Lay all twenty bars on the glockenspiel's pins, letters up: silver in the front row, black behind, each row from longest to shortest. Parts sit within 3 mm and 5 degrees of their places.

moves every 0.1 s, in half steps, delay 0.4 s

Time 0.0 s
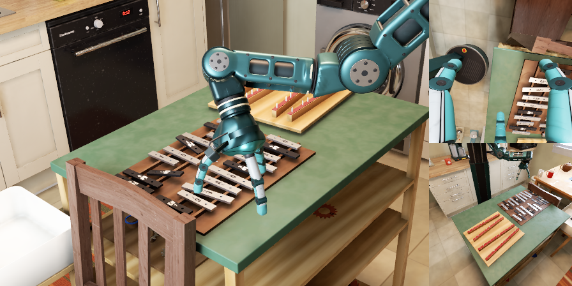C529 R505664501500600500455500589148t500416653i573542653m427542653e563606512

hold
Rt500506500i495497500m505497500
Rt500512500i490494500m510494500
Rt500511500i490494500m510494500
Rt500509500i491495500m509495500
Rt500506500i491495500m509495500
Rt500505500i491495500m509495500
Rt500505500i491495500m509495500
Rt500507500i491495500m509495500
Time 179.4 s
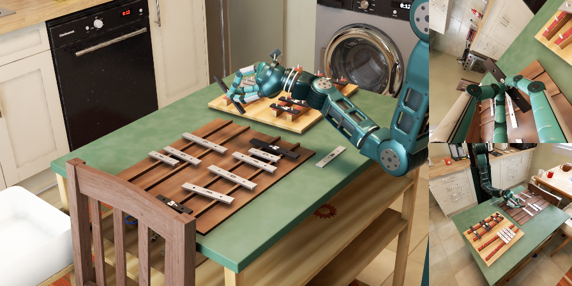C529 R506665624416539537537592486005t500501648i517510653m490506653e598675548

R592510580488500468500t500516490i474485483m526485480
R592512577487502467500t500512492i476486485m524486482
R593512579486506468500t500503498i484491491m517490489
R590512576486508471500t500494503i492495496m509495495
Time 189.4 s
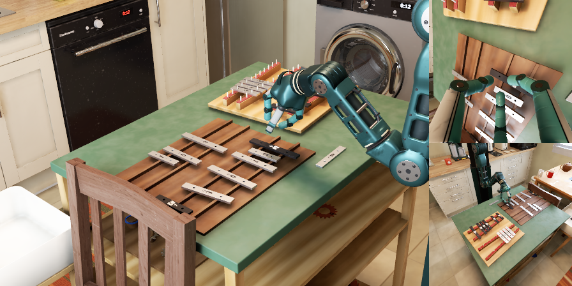C529 R530678597467588533552546428030t500477652i520512653m479512653e603676538

hold
hold
R501510501499500499500
R503522503
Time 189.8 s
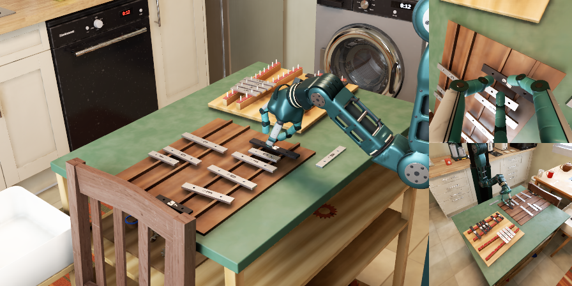C529 R529686594470590533560544433030t500477652i520512653m479512653e606676536

R504524501
R503520500
R500510500
hold
hold
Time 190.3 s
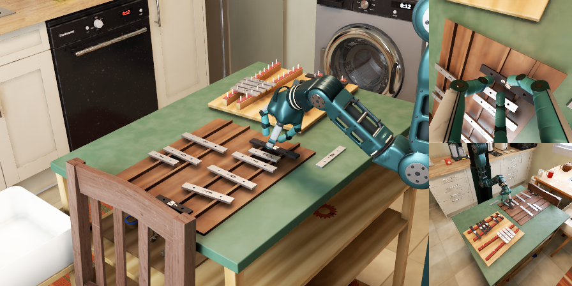C529 R529687594471590532560544433030t500477652i520512653m479512653e607676535

Rt500502500i498499500m503499500
Rt500504500i496497500m504497500
Rt500504500
Rt500504500i495497500m505497500
Rt500504500i495497500m505497500
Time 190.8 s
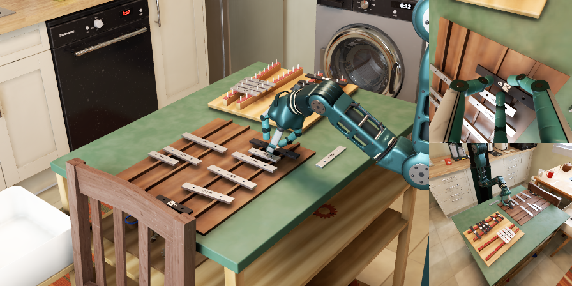C529 R529691594471590532560543433030t500477652i520512653m479512653e608676535

Rt500504500i495497500m505497500
Rt500504500i495497499m500500499
Rt500504500i494497499m500500499
Rt500504500i498499499
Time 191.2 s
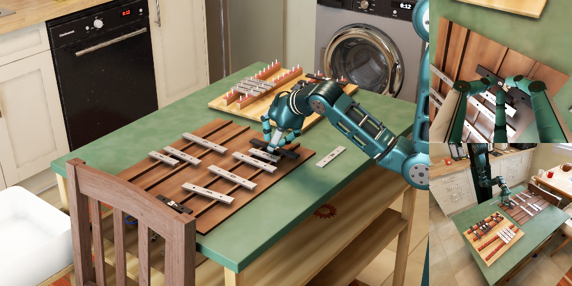C529 R529691594471590532560543433021t500481652i516509653m484509653e608676535

Rt500504500
Rt500504500
Rt500504500
R500502500t500504500
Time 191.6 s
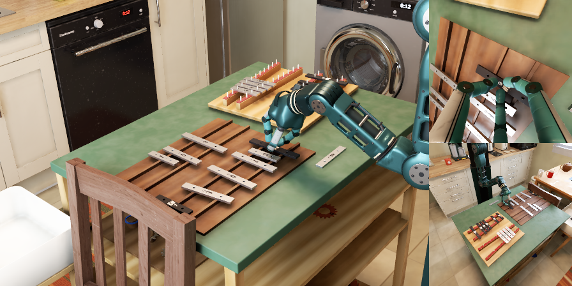C529 R529690594471590532560544433014t500486652i513507653m485509653e608676535

Rt500504500
Rt500502499i495497498m504498498
Rt500507495i488493493m512493494
Rt500513491i479488486m520488487
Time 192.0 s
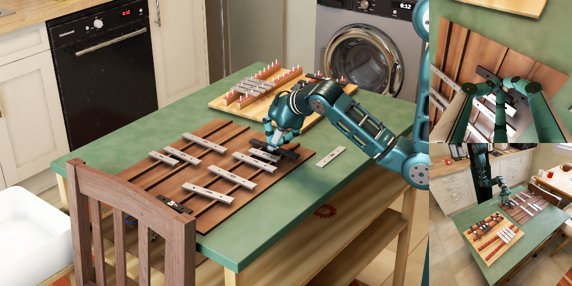C529 R529691594471590532560544433011t500491652i513507653m485509652e608676535

Rt500515490i474485482m525485483
Rt500510493
Rt500504497
Ri475485482
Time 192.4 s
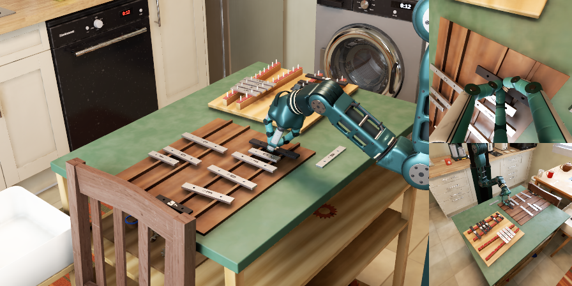C529 R529691594471590532560544433008t500496651i513507653m485509652e608676535

Rt500499501
hold
hold
hold
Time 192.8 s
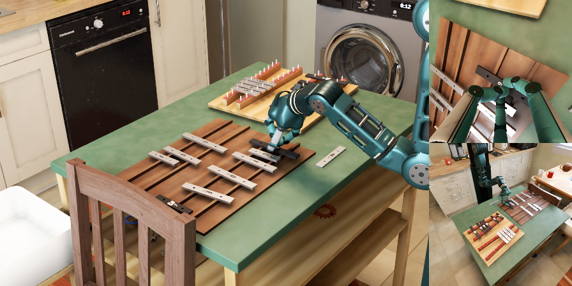C529 R529691594471590532560544433011t500509642i512507653m485509652e608676535

hold
R500484503499504504500
R502464510496508507500
R508444524494514513500
R517436537490522518500
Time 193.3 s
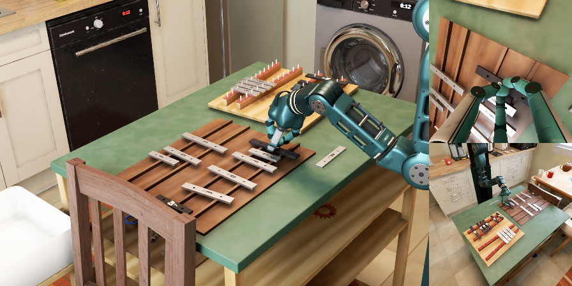C529 R529691594471590532560544433010t500508642i512507653m485509652e608676535

R532444554480536525500
R543460563471548533500
R543476560464552537500
R537486552462550539500
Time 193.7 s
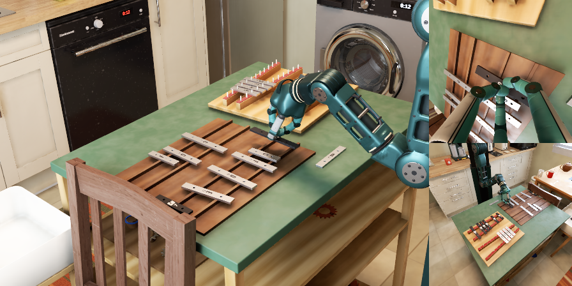C529 R530682597467589531551545427010t500508642i512507653m485509652e605676536

R526490545462548542500
R519490539464546546500
R515490535466544547500
R510486533464542549500
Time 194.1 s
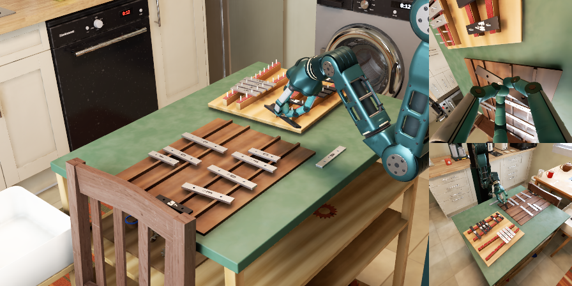C529 R538674609454585524512533406010t500509642i512507653m485509652e600675542

R506480535464542551500
R505478534466542553500
R505476534467540554500
R505472534467540554500
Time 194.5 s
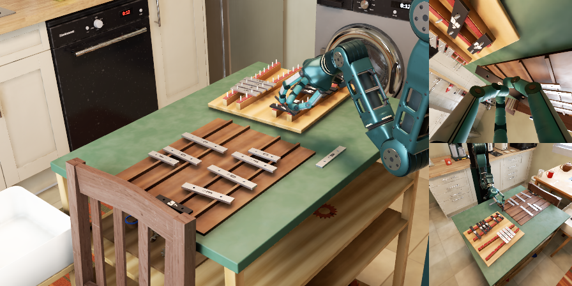C529 R542672618434572521472503404010t500509642i512507653m485509652e600675546

R506470535467538554500
R509472538466538556500
R512476538465538554500
R513482536463536553500
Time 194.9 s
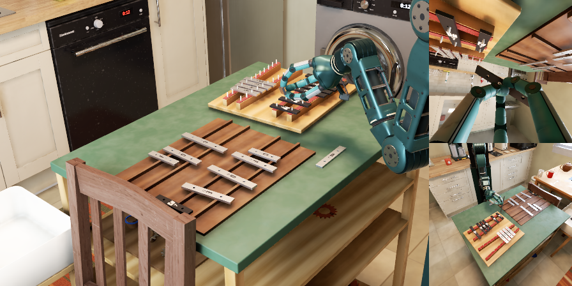C529 R542666625417547529452464420010t500508642i512507653m485509652e601675548

R517490535460536553500
R522500533459536552500
R523508531457536550500
R526510531456536549500
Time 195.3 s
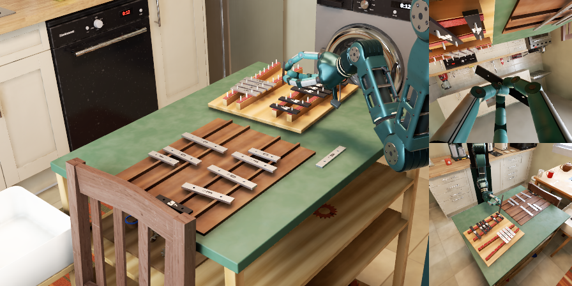C529 R544660634413522544456427449010t500508642i512507653m485509652e602675549

R527512533456534549500
R529514534456536549500
R529514534456536549500
R530512532456536549500
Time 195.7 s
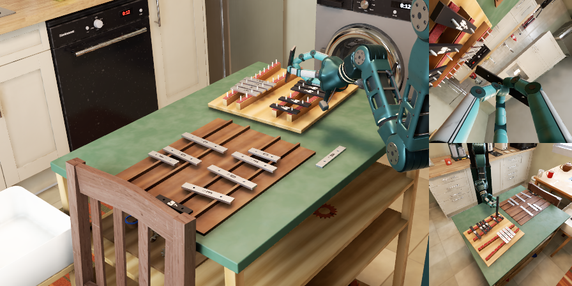C529 R549660642422506563480403485010t500509642i512507653m485509652e603675549

R530512532457536550500
R529510534457536550500
R526510534456534549500
R524508533456532549500
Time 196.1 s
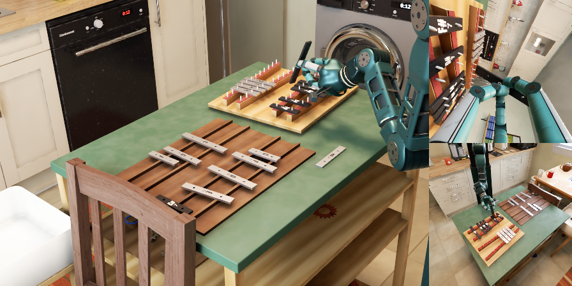C529 R556662649440505580517403519010t500509642i512507653m485509652e604675550

R523508531456532549500
R520508532454532550500
R516508530454532550500
R514510529453530549500
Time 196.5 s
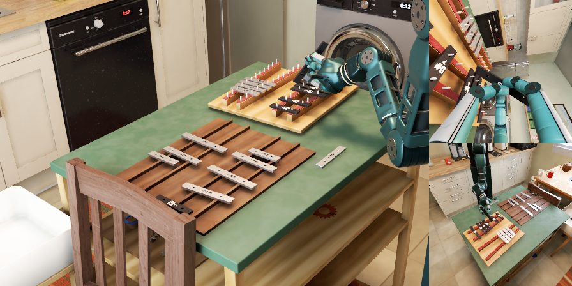C529 R562665657460514590557427537010t500508642i512507653m485509652e604674553

R516512528451530548500
R513512528450530546500
R511514526450528546500
R513514528449528545500
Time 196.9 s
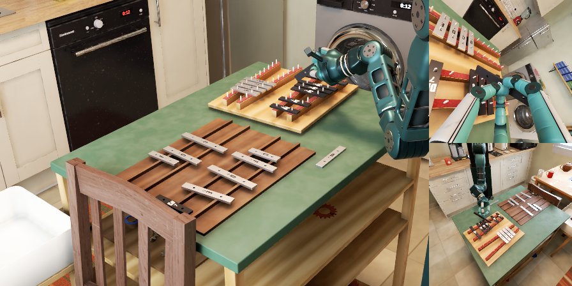C529 R566667664473533590587468538010t500508642i512507653m485509652e604673559

R514514529447530544500
R515512535446532542500
R521508543447534541500
R525502550450536538500
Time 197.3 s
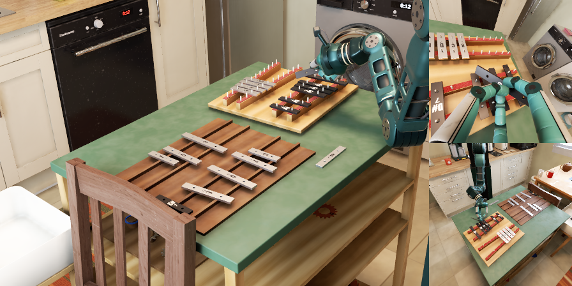C529 R569671669476557579597513521010t500508642i512507653m485509652e605670567

R528500558451538534500
R532500564453538528500
R531508561461534519500
R528514552470530513500
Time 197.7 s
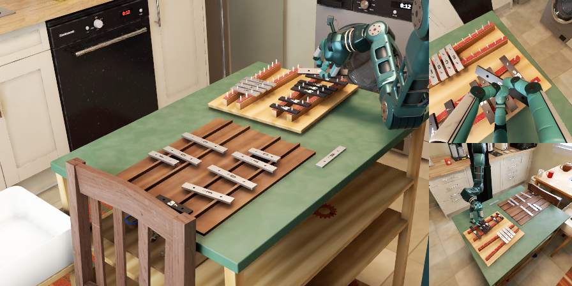C529 R573674677471577557588544485010t500509642i512507653m485509652e606664579

R522520536478522507500
R514520521485516502500
R506512508492508500500
hold
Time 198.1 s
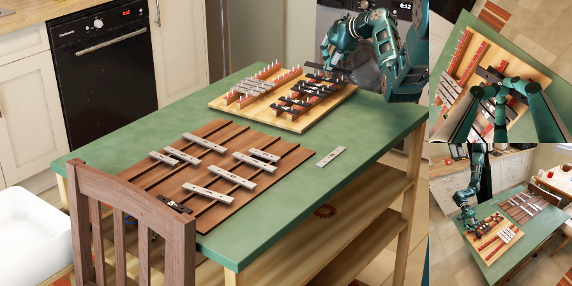C529 R580676690468587538570549448010t500509642i512507653m485509652e608653594

R500500500
hold
hold
R499504501500500497500
